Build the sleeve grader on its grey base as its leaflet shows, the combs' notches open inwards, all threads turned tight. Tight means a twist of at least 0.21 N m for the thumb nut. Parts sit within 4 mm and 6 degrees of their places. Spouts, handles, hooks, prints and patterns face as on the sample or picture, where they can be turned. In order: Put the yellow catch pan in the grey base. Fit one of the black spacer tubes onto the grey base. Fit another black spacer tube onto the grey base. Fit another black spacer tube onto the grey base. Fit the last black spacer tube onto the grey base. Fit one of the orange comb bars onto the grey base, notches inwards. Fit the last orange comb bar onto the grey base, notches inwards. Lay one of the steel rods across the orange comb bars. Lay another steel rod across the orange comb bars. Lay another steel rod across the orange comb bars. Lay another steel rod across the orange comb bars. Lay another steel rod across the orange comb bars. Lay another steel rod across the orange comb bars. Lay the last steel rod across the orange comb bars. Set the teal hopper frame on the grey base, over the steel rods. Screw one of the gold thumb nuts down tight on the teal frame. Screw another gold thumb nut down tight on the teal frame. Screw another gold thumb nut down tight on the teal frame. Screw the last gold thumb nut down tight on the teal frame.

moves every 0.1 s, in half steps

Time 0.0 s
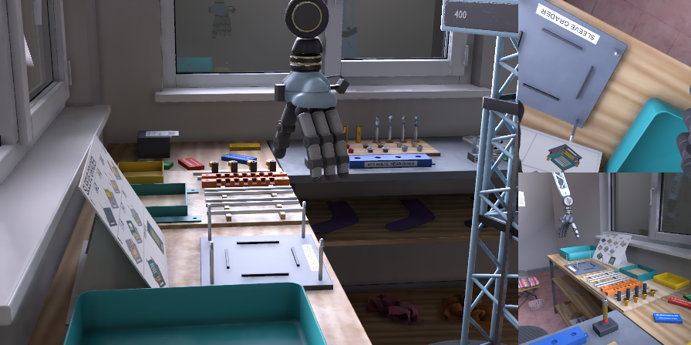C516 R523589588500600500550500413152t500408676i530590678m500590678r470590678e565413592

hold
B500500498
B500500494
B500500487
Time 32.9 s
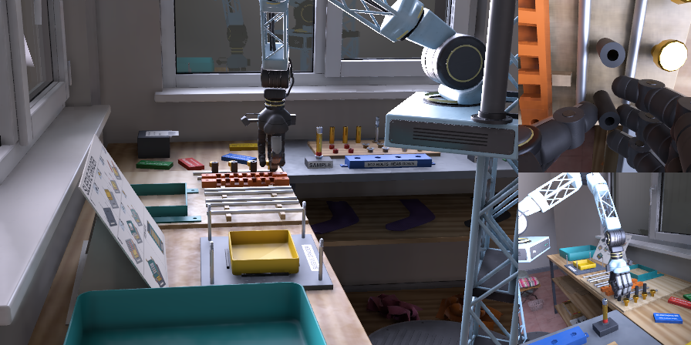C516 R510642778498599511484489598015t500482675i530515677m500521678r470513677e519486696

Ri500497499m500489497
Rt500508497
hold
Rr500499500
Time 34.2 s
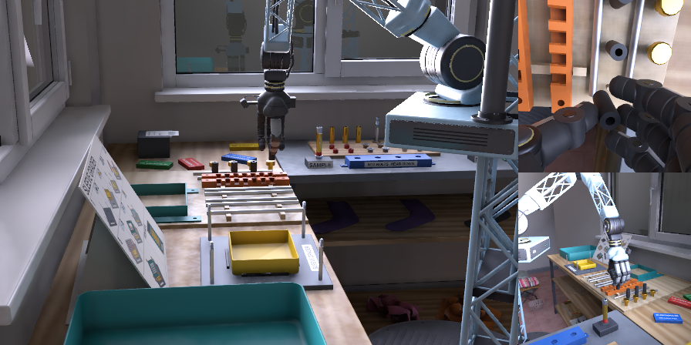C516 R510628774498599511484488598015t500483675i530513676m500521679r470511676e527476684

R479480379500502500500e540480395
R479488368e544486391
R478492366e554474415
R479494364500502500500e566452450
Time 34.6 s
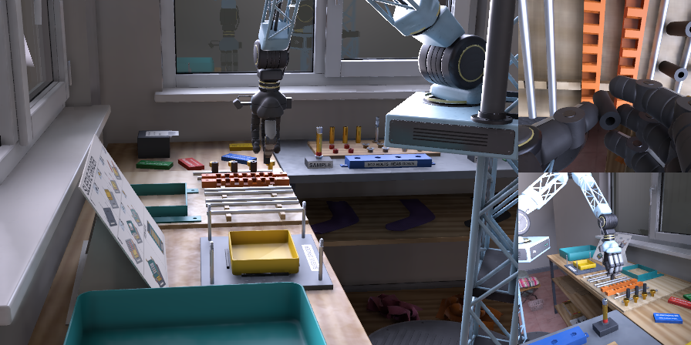C516 R506624749498599512485488598015t500483675i530513676m500521679r470511676e536472664

R477494363e568442477
R477494358e564448483
R476492356e558460483
R476492361499502498500e551470477
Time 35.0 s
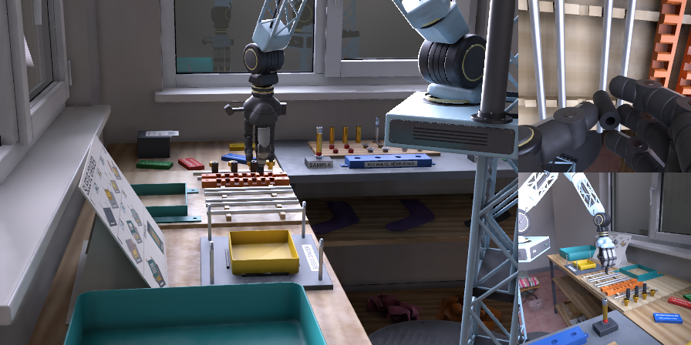C516 R500623717498599512486488598015t500483675i530513676m500521679r470511676e549462658

R475492363t500507498m500487495e545488456
R477494363e543504431
R477492358498502501500e543514415
R477492358e545518415
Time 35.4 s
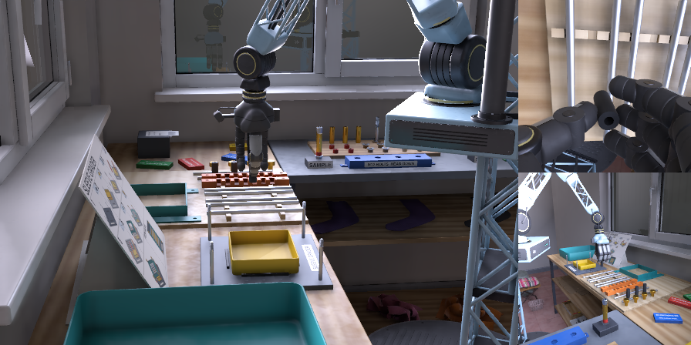C516 R496622693499599512487488598015t500482675i530513676m500520678r470511676e559461645

R475492359498502501500e543522420
R477494358e543526424
R477494358
R476494361498502501500
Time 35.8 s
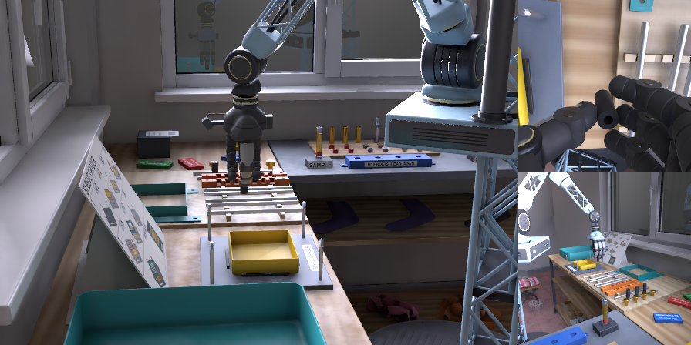C516 R491620660498599512488488599015t500482675i530513676m500520678r470511676e568467629

R475494359
R477492358
R477492358e530540440
R477492358500502500500
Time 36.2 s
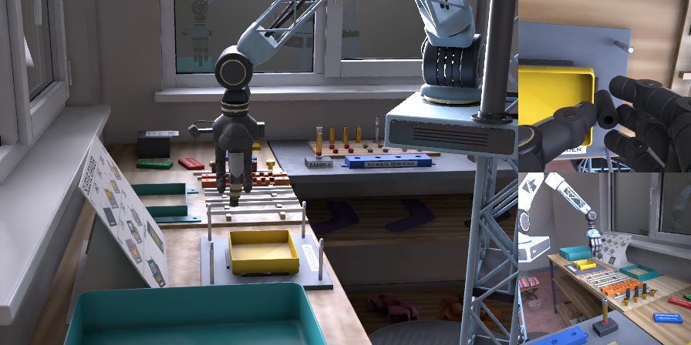C516 R486618631498599512489488599015t500482675i530513676m500520678r470511676e574474616

R475494359
R475494359498502501500
R476494361
R478494366e505550459
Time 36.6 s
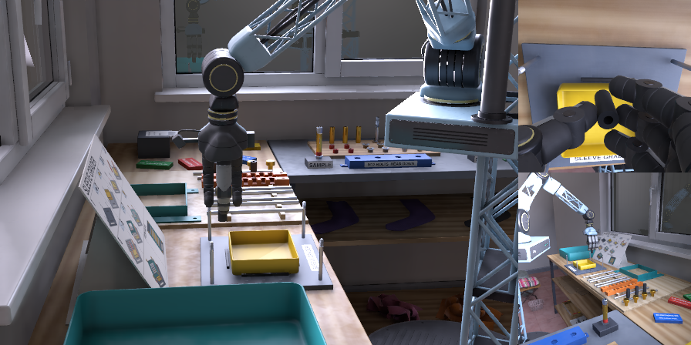C516 R481617602499599512490488599015t500482675i530513676m500520678r470511676e577484606

R480496376e502552462
R483500405498502501500
R488506438
R492506471
